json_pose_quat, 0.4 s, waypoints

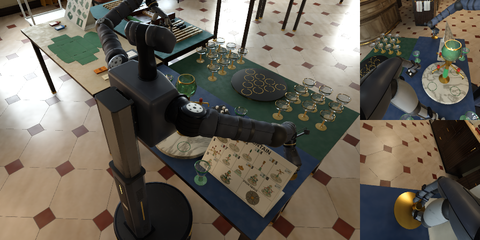R 518 -522 84, 0 0 -100, -49 -87 0, 11, tips 15 33 124, 25 60 126, 7 59 125, -10 41 57, -21 41 51. L 431 391 521, -42 -27 -87, -54 84 0, 96, tips 15 10 123, 24 -104 125, 6 -104 125, -10 -40 66, -21 -39 59. Base. Camera -445 -698 1193, 50 52 -70, 73 -68 2
{"right": {"position": [0.518, -0.522, 0.084], "rotation": [0.002, 0.968, -0.252, 0.002], "gripper": 0.011, "thumb": [0.015, 0.033, 0.124], "index": [0.025, 0.060, 0.126], "middle": [0.007, 0.059, 0.125], "ring": [-0.010, 0.041, 0.057], "little": [-0.021, 0.041, 0.051]}, "left": {"position": [0.431, 0.391, 0.521], "rotation": [0.247, 0.272, -0.927, 0.071], "gripper": 0.096, "thumb": [0.015, 0.010, 0.123], "index": [0.024, -0.104, 0.125], "middle": [0.006, -0.104, 0.125], "ring": [-0.010, -0.040, 0.066], "little": [-0.021, -0.039, 0.059]}, "base": [0.000, 0.000, 0.000]}

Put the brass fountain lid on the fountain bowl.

{"right": {"position": [0.515, -0.506, 0.100], "rotation": [0.002, 0.974, -0.225, 0.001], "gripper": 0.000, "thumb": [0.017, 0.048, 0.119], "index": [0.023, 0.051, 0.123], "middle": [0.006, 0.053, 0.122], "ring": [-0.010, 0.042, 0.056]}, "left": {"position": [0.430, 0.391, 0.521], "gripper": 0.095}}
